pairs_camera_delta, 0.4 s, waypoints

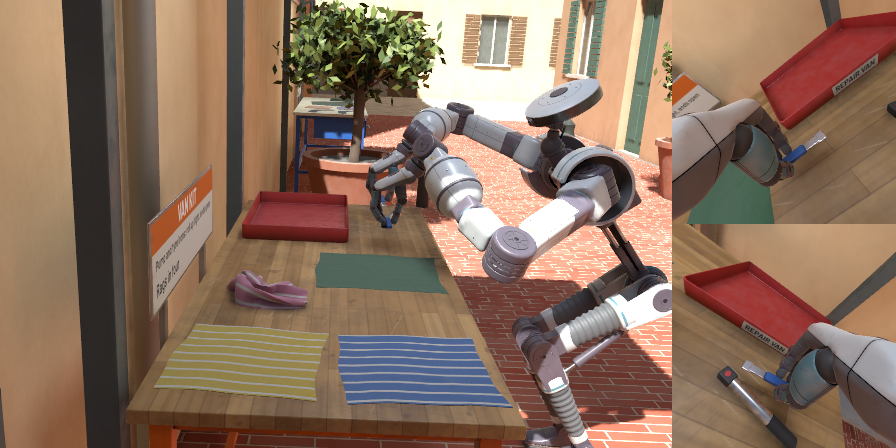R 164 -100 2426, -4 96 27, -100 -4 1, 12, tips 22 38 154, 30 69 155, 6 70 154. L 159 -20 2112, -5 97 25, 99 8 -9, 11, tips 21 -36 154, 29 -69 154, 6 -66 155. Base. Camera 1459, 4 -97 -26

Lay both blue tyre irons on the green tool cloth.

R: position x=+0 y=+0 z=+0 grip=-12 thumb thumb_x=+2 thumb_y=+19 thumb_z=-6 index index_x=-1 index_y=-12 index_z=-5 middle middle_x=+1 middle_y=-5 middle_z=-2 | L: position x=+0 y=+0 z=+0 grip=-11 thumb thumb_x=+0 thumb_y=-21 thumb_z=-6 index index_x=+0 index_y=+11 index_z=-3 middle middle_x=+0 middle_y=+8 middle_z=-3 | base forward=-4 left=+70 turn_left=-0.1
